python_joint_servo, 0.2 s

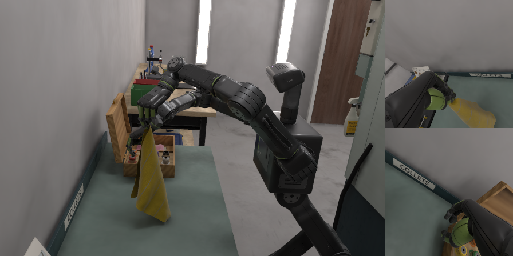R joints 103 31 -98 88 -112 68 -113, 606 -116 159, 2 6 -100, 100 -5 1, 26, tips 15 26 124, 24 67 125, 6 67 125, -10 40 66, -22 39 59. L joints 138 13 -116 71 -84 94 -92, 561 125 379, 8 3 -100, -74 -66 -8, 0, tips 15 -45 124, 24 -49 125, 6 -46 125, -10 -43 56, -22 -42 51. Torso joints 394. Base. Camera 494 1246 792, -8 -93 -35, -100 6 7
right.servo_j([1.800, 0.549, -1.714, 1.544, -1.949, 1.193, -1.976])
right.gripper.move(0.026)
right.move_thumb(0.015, 0.026, 0.124)
right.move_index(0.024, 0.067, 0.125)
right.move_middle(0.006, 0.067, 0.125)
right.move_ring(-0.010, 0.040, 0.066)
right.move_little(-0.022, 0.039, 0.059)
left.servo_j([2.411, 0.227, -2.020, 1.236, -1.473, 1.638, -1.605])
left.gripper.move(0.000)
left.move_thumb(0.015, -0.045, 0.124)
left.move_index(0.024, -0.049, 0.125)
left.move_middle(0.006, -0.046, 0.125)
left.move_ring(-0.010, -0.043, 0.056)
left.move_little(-0.022, -0.042, 0.051)
torso.move(0.394)
base.move(0.000, 0.000, 0.000)

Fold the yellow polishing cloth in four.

right.servo_j([1.800, 0.523, -1.715, 1.521, -1.947, 1.205, -1.969])
right.move_middle(0.006, 0.068, 0.125)
right.move_little(-0.021, 0.040, 0.059)
left.servo_j([2.381, 0.232, -2.033, 1.227, -1.494, 1.608, -1.607])
left.move_thumb(0.019, -0.075, 0.108)
left.move_index(0.018, -0.032, 0.117)
left.move_middle(0.004, -0.031, 0.115)
left.move_ring(-0.011, -0.044, 0.055)
left.move_little(-0.021, -0.042, 0.051)
